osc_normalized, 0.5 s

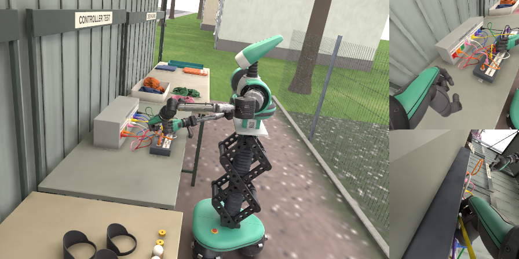R 525 -30 880, 96 -8 -26, 11 99 11, 0, tips 13 39 103, 18 61 109, 7 46 62, -10 44 56, -22 42 50. L 486 408 1038, -16 -27 -95, -86 51 0, 12, tips 18 -28 107, 18 -66 108, 6 -44 74, -10 -40 66, -21 -39 60. Base. Camera 332 1860 1646, -1 -93 -36, -99 -4 13

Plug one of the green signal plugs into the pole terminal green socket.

[0.003, 0.033, 0.124, 0.000, 0.000, 0.000, 1.00, 0.000, 0.000, 0.000, 0.000, 0.000, 0.000, 0.000, 0.000, 0.000, 0.000, 0.000, 0.000, 0.000, 0.000, 0.000, 0.000, 0.000, 0.000, 0.000, 0.000, 0.000, 0.75, 0.000, 0.000, 0.000, 0.000, 0.000, 0.000, 0.000, 0.000, 0.000, 0.000, 0.000, 0.000, 0.000, 0.000, 0.000, 0.000, 0.000, 0.000]
